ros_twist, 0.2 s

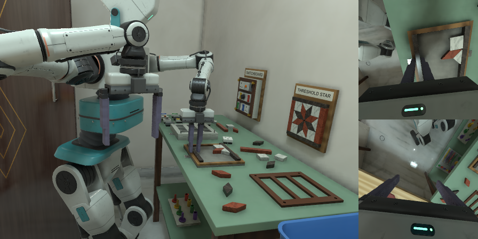R 300 -330 181, 0 0 -100, 63 78 0, 128. L 393 37 32, 0 0 -100, 86 51 0, 21. Base. Camera 594 -890 392, -27 93 -25, 95 30 6

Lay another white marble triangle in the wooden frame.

right_twist: {linear: {x: 0.000, y: 0.000, z: 0.000}, angular: {x: 0.00, y: 0.00, z: 0.00}}
right_gripper: {position: 0.128}
left_twist: {linear: {x: -0.011, y: 0.025, z: 0.080}, angular: {x: 0.00, y: 0.00, z: 0.00}}
left_gripper: {position: 0.036}
cmd_vel: {linear: {x: 0.000, y: 0.000}, angular: {z: 0.00}}
